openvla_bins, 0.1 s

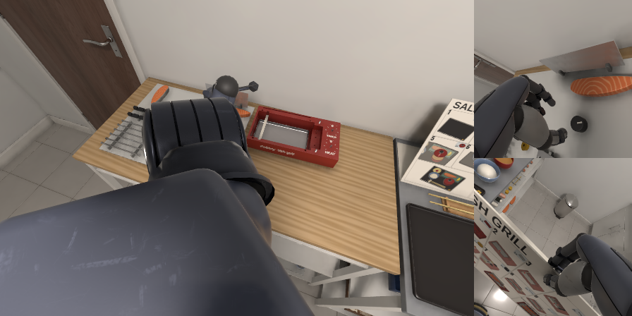R 462 437 79, -19 48 86, 89 45 -5, 0, tips 15 39 124, 21 54 125, 5 51 126, -13 48 122, -27 50 109. L -74 -192 843, -11 52 85, 34 82 -46, 26, tips 15 -18 125, 15 -75 126, 6 -43 75, -10 -40 66, -21 -39 59. Base. Head 73 56. Camera 694, 0 -56 -83

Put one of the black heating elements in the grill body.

128 128 128 128 128 128 0 128 128 128 128 128 128 128 128 128 128 128 128 128 128 128 123 136 124 126 138 139 69 128 128 128 128 128 128 128 128 128 128 128 128 128 128 128 128 128 128 128 128
